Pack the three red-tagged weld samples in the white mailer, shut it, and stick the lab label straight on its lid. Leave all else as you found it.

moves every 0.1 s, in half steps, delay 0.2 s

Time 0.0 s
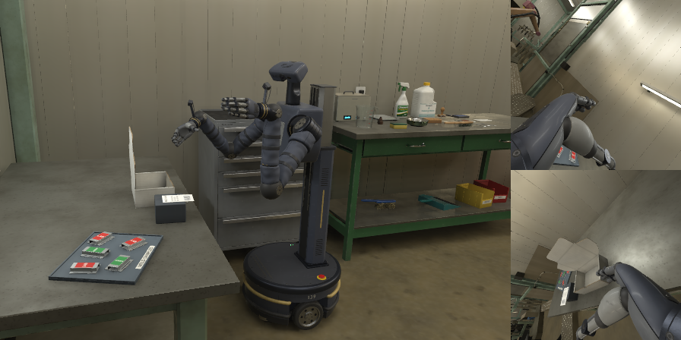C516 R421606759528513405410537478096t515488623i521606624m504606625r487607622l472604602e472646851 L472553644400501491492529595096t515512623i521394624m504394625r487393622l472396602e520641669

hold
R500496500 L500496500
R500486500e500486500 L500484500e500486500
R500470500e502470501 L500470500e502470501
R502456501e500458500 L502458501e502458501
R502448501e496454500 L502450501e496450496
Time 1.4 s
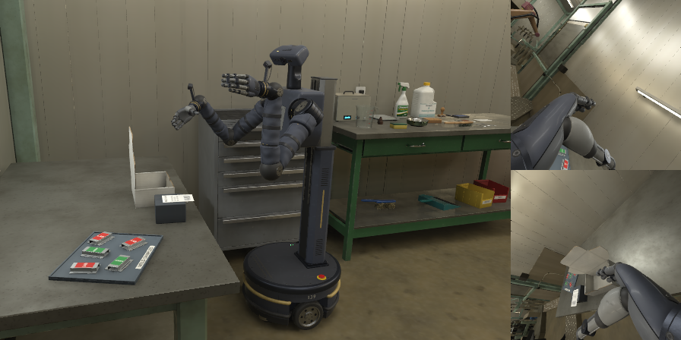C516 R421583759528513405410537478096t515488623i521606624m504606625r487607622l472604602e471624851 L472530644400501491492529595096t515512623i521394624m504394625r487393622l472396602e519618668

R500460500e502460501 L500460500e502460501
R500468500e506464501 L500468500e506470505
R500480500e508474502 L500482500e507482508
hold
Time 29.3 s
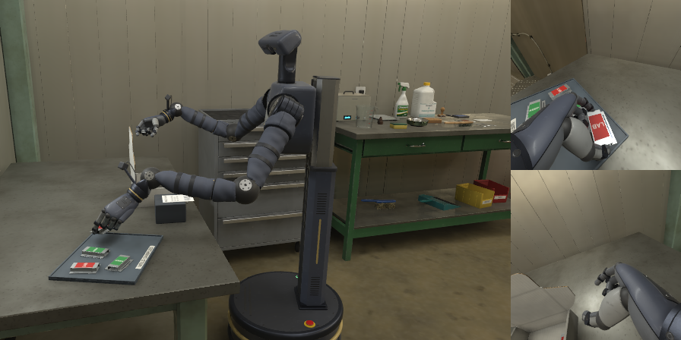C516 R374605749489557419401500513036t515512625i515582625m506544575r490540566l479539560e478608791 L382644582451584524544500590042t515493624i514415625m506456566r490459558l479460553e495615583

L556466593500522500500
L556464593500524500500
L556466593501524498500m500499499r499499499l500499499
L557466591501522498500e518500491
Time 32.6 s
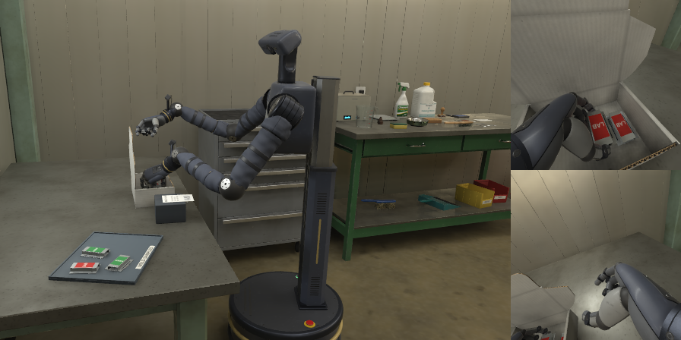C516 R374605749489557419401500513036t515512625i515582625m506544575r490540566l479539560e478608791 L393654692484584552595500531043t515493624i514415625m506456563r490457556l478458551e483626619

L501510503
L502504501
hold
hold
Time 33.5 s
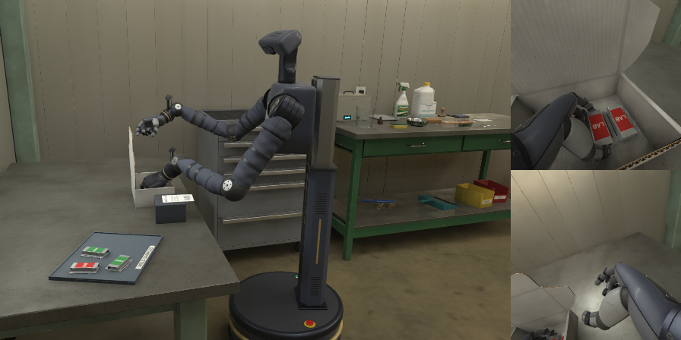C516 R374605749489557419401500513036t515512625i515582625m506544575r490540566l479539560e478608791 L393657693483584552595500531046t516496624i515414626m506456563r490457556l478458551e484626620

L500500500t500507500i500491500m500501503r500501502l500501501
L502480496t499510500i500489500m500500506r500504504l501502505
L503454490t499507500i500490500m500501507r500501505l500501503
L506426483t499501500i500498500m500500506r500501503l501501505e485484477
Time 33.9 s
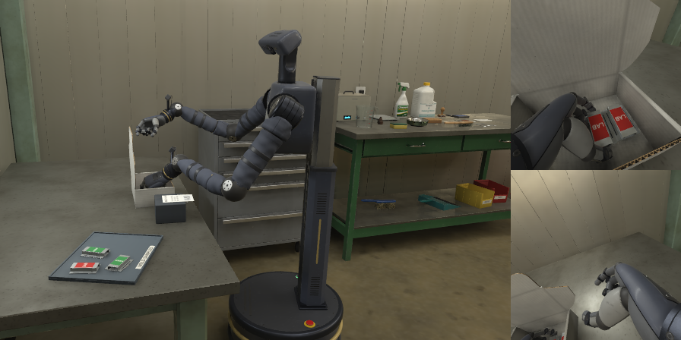C516 R374605749489557419401500513036t515512625i515582625m506544575r490540566l479539560e478608791 L393654692483584552595500531060t515504624i515402626m506456567r490459559l478460554e483626620

L513410475t500498500i500502500m500500505r500499504l500501504e481480470
L521406459496500498500i500503500e486480461
L529416443492502498500m500500502r500500503l500501502e491480451
L535438421487504498500r500500502e502478434
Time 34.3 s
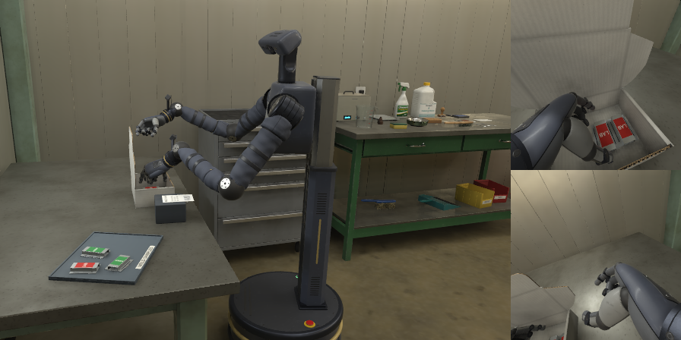C516 R374605749489557419401500513036t515512625i515582625m506544575r490540566l479539560e478608791 L396638687483584551595500531058t515503624i515403626m506456573r490459563l478461558e481623613

L538462403484504496500l501500501e516476420
L538476394480506495500r500501501
L539482392480506495500r500501501
L534486392479506496500r500501501
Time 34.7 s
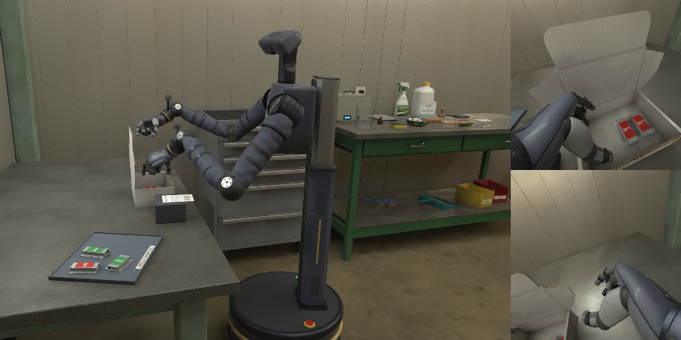C516 R374605749489557419401500513036t515512625i515582625m506544575r490540566l479539560e478608791 L404628667486590542596502528058t515503624i515403626m506456574r490459565l479461559e483618598

L526488390479506496500
L515492386478506495500
L507498385479504494500
L497504386479504494500e532452436
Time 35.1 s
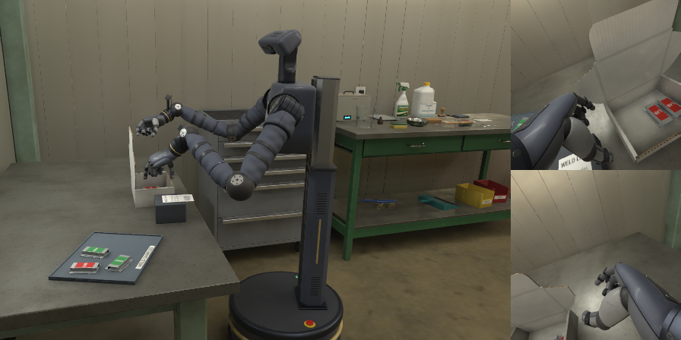C516 R374605749489557419401500513036t515512625i515582625m506544575r490540566l479539560e478608791 L410625640490596526597503523058t515503624i515403626m506456574r490460566l479461559e491610581

L489510389478506495500e529452443
L480514389479506496500
L473516390479504496500
L467518392479504496500
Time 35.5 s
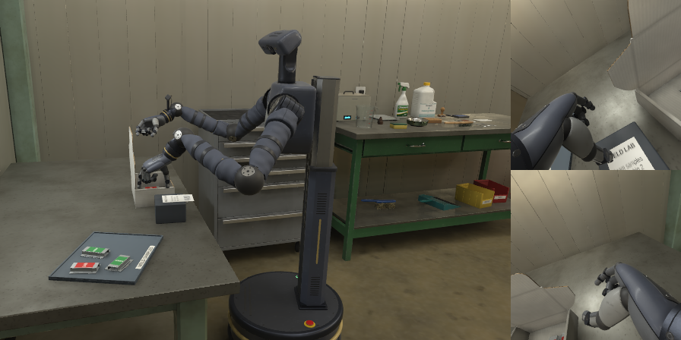C516 R374605749489557419401500513036t515512625i515582625m506544575r490540566l479539560e478608791 L408628615495599511598503519058t515503624i515403626m506456574r490460566l479461559e498601569

L464520394479504496500
L463522396481504497500
L463522396480506499500
L464522394479506498500
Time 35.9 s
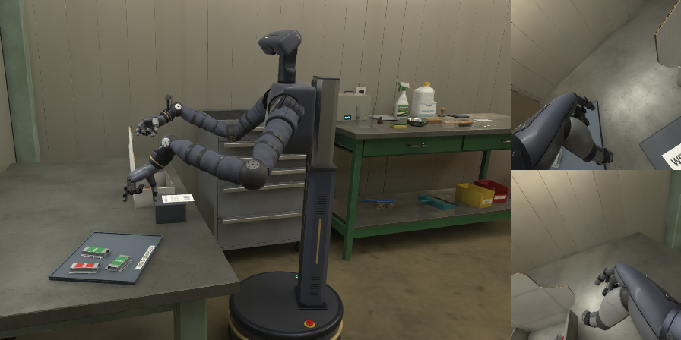C516 R374605749489557419401500513036t515512625i515582625m506544575r490540566l479539560e478608791 L400632592498600497599503515058t515503624i515403626m506456574r490460566l479461559e499596565

L464522394479504498500
L464522394479504496500
L465522397479504496500
L465522397480504499500
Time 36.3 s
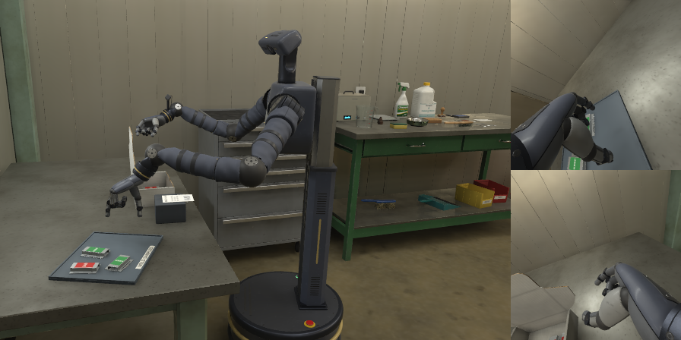C516 R374605749489557419401500513036t515512625i515582625m506544575r490540566l479539560e478608791 L393637571500599484599502512058t515503624i515403626m506456574r490460566l479461559e496594565

L463524396480506499500
L463524396479506498500
L464522399479504498500
L466520411481504497500
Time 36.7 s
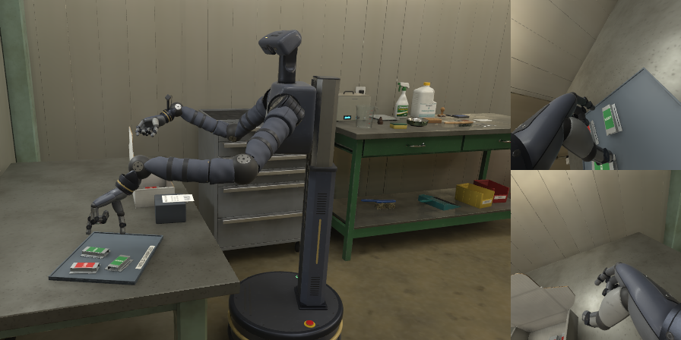C516 R374605749489557419401500513036t515512625i515582625m506544575r490540566l479539560e478608791 L386642547502595470600501508058t515503624i515403626m506456574r490460566l479461559e489593569

L473516428485504499500
L484508461
L495502488496500500500
hold
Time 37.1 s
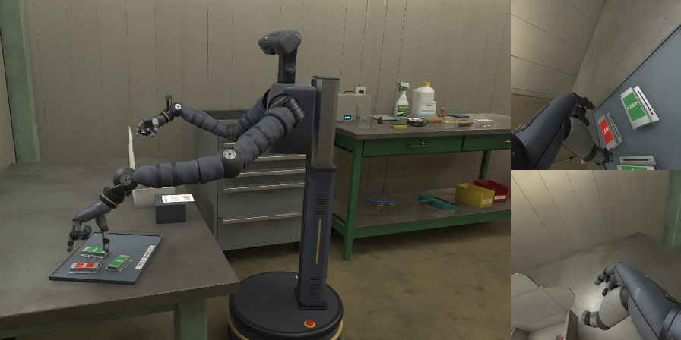C516 R374605749489557419401500513036t515512625i515582625m506544575r490540566l479539560e478608791 L381645531502592460600500505058t515503624i515403626m506456574r490460566l479461559e479590575

hold
hold
hold
L499500502
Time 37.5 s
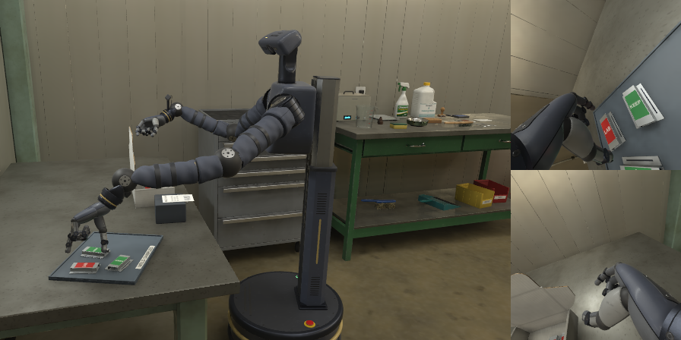C516 R374605749489557419401500513036t515512625i515582625m506544575r490540566l479539560e478608791 L381645531503591459600500505058t515503624i515403626m506456574r490460566l479461559e478590575

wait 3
L500522487
L502544474
L501550476
L500542487
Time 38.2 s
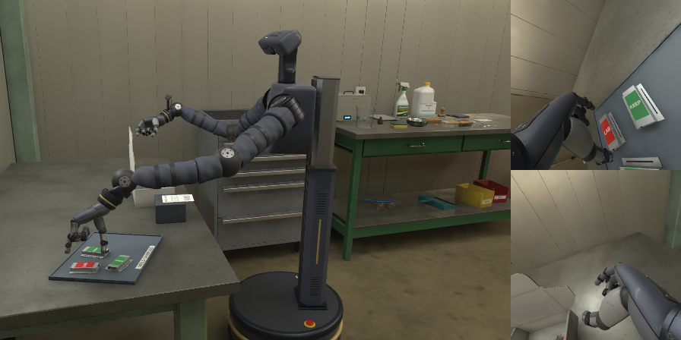C516 R374605749489557419401500513036t515512625i515582625m506544575r490540566l479539560e478608791 L381648529503591459600499505058t515503624i515403626m506456574r490460566l479461559e475590578

L500524496
L501506498
hold
hold
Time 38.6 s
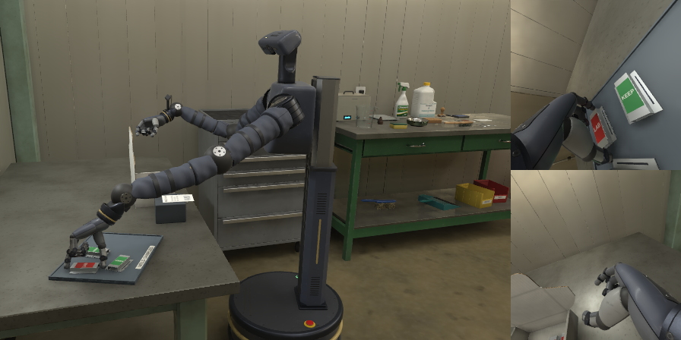C516 R374605749489557419401500513036t515512625i515582625m506544575r490540566l479539560e478608791 L381655527503591459600500505059t514504624i515403626m506456574r490460566l479461559e471589582

hold
hold
Lt501491500i500508500
Lt501487500i500511500
Lt501487500i500511499
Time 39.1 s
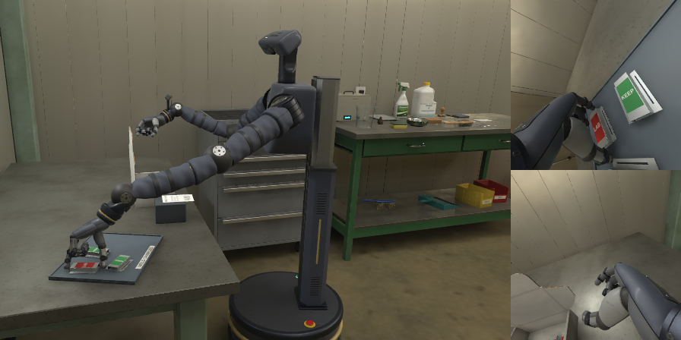C516 R374605749489557419401500513036t515512625i515582625m506544575r490540566l479539560e478608791 L381655527503591459600499506057t514503624i515406626m506456574r490460566l479461559e471589582

Lt500489500i500511500
Lt500495500i501504500
Lt500488500i501510501m500500497r500500497l500500498
Lt501482500i502516500
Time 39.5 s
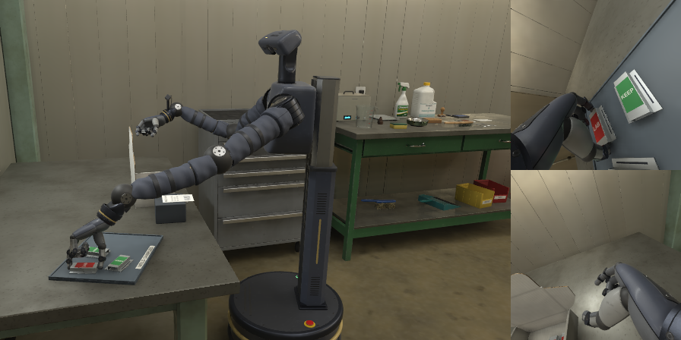C516 R374605749489557419401500513036t515512625i515582625m506544575r490540566l479539560e478608791 L381655527503591459600500505044t515494624i515413625m506456574r490460566l479461559e471589582

Lm500500497r500500497l501500497
L500486500t500482499i501519499m500500497r500500497
L501462503m500500497r500500497l501499498
L504448518500504500500m500500497r500500497l500500498
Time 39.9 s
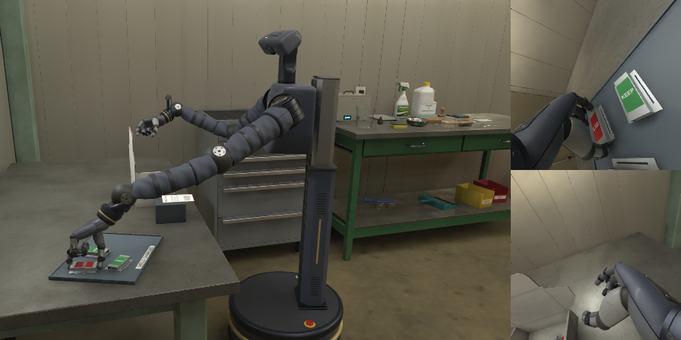C516 R374605749489557419401500513036t515512625i515582625m506544575r490540566l479539560e478608791 L381655527503591459600500506042t515491625i516413626m506456571r490460563l479461557e472590581

L512454547500512500500e564508449
L520466571500520500500i501518499m500500497r500499497l500500498e569508447
L526474594502526501500
L530478609502530501500t501483498m500500497l500499498
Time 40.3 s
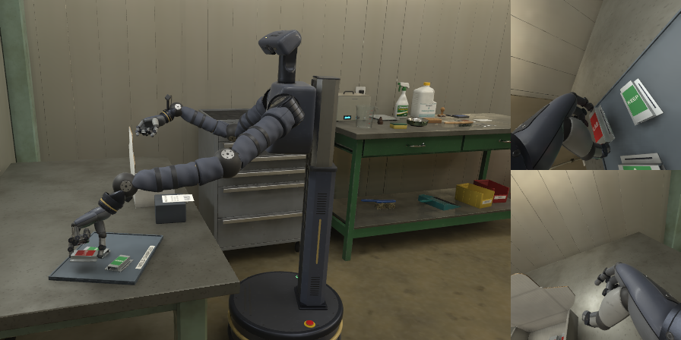C516 R374605749489557419401500513036t515512625i515582625m506544575r490540566l479539560e478608791 L383645535499591459600500497042t515491625i515413626m506456567r490460559l479461554e484591571

L531478616503530499500
L529478615501530498500m500499498r499499499l500499498
L528478613501532498500
L530480614503532499500
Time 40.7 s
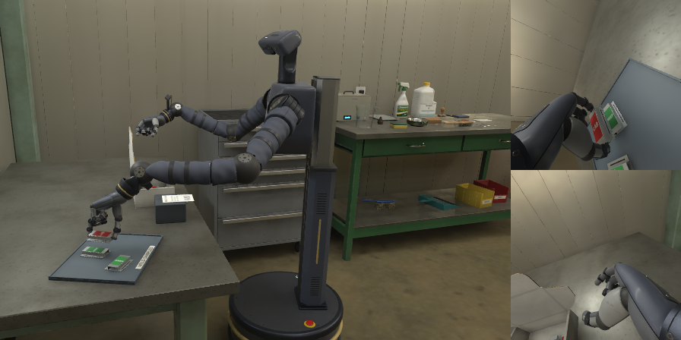C516 R374605749489557419401500513036t515512625i515582625m506544575r490540566l479539560e478608791 L389640560490591460597500476042t515492624i515414625m506456564r490459557l479459552e495592565

L530478614502532501500r500499499l500499500
L530478614500532500500
L528478613501532498500
L527478615503532499500
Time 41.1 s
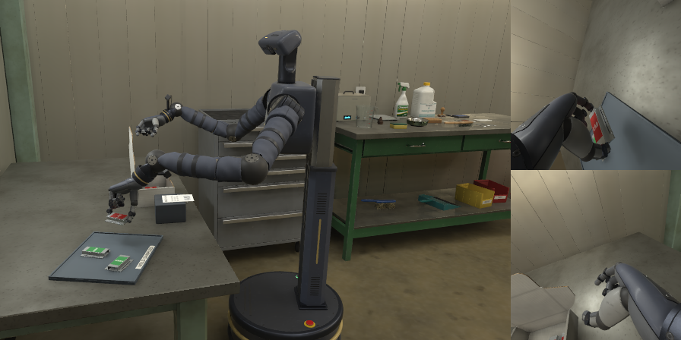C516 R374605749489557419401500513036t515512625i515582625m506544575r490540566l479539560e478608791 L395636584480591463588500453042t515492624i515414625m506455563r490458556l478458551e499591563

L527478615503532499500
L528478613501530498500e481502511
L528476613500530500500
L528478613500532500500
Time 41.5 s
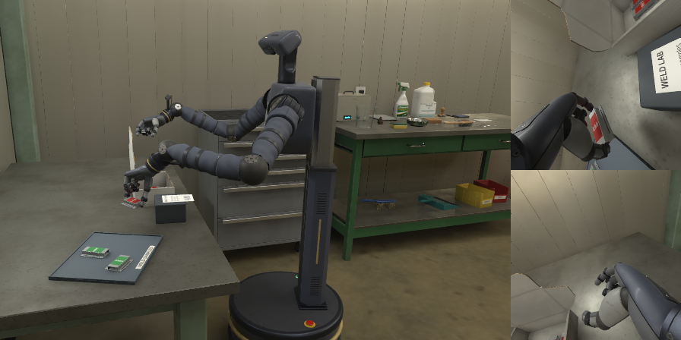C516 R374605749489557419401500513036t515512625i515582625m506544575r490540566l479539560e478608791 L400632606474591468577500436042t515492624i515414625m506455563r490458556l478458551e497592564

L528480613501532498500
L524480613503530499500
L517484614502530501500
L509488615500530500500
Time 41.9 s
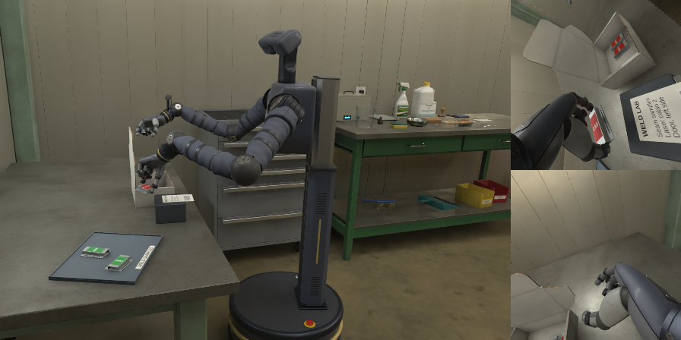C516 R374605749489557419401500513036t515512625i515582625m506544575r490540566l479539560e478608791 L406627634467591476558500419042t515492624i515414625m506455563r490458556l478458551e490595570

L496496614500528500500
L479506613500524500500
L458516604500520500500
L448522590502516501500
